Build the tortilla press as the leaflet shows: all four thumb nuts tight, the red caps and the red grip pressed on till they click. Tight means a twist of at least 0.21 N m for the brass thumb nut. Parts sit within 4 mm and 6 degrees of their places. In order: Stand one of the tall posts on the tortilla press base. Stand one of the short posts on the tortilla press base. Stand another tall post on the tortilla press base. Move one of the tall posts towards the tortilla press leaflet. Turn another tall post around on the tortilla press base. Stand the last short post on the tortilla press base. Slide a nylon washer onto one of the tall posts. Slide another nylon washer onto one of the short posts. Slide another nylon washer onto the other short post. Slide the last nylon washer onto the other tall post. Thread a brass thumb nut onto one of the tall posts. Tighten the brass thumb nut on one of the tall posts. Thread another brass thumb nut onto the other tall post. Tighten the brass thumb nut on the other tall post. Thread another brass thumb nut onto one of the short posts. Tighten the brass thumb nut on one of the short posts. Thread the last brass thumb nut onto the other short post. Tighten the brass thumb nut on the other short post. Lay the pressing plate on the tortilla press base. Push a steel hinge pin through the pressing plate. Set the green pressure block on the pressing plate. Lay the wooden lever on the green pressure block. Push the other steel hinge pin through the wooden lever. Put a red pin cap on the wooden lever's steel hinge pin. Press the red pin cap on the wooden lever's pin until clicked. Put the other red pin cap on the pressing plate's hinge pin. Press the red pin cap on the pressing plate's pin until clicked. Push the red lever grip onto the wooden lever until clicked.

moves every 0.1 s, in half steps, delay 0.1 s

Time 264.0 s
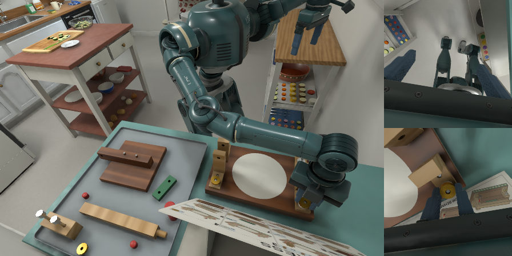C545 R562639306500600498571499430026e501590350 L595585427500600499420500441110e640544485

R502500501500536500500
hold
hold
R502500501501502498510
R502496501503502499508
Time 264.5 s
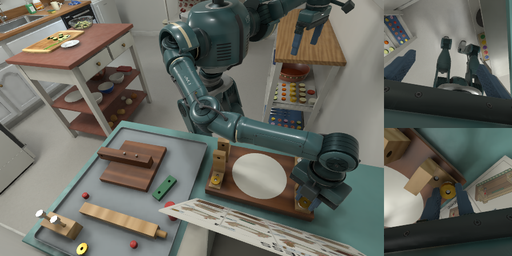C545 R563639307500600498560499420032e502590350 L595585427500600499420500441110e640544485

R500472500
R496450500500498500500
R481460506500488500500
R466484515501478498500
R453496519502470496500
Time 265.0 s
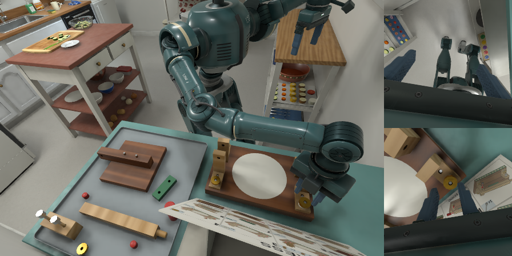C545 R559632308500600499566499425034e497588348 L595585427500600499420500441110e640544485

R446498523504466497500
R446498524503464499500
R446498524503462499500
R444496524504462500500
R444496524504464500500
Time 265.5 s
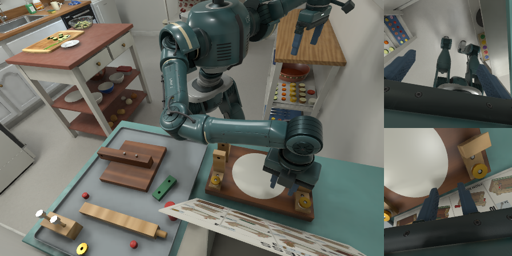C545 R544631314502600502588499452034e478592346 L595585427500600499420500441110e640544485

R444498524505464498500
R443498521505464498500
R444498519503464499500
R445498517503464499500
R446498516504464500500
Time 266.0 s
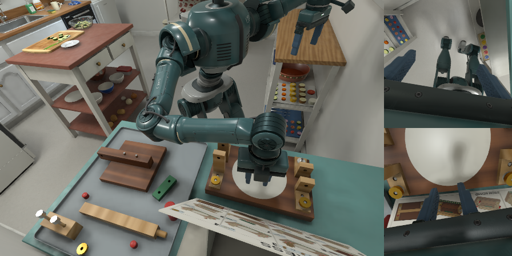C545 R529630320502600506599499485034e462592348 L595585427500600499420500441110e640544485

R445498513504462502503
R444500510504462502500
R444500510504464500500
R445500508504464500500
R445500508504464502500
